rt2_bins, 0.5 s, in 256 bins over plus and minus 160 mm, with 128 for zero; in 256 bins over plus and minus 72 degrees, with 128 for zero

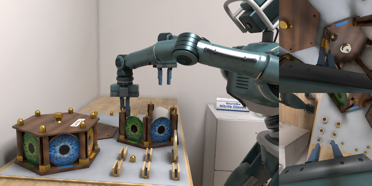R 389 -292 205, -1 0 -100, 90 44 0, 36. L 561 -32 106, 0 0 -100, -100 6 0, 6. Base. Camera 467 1045 373, 3 -99 -17, -100 -4 1

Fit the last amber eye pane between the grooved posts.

0 128 128 128 128 128 128 171 128 128 125 128 128 128 215 128 128 128
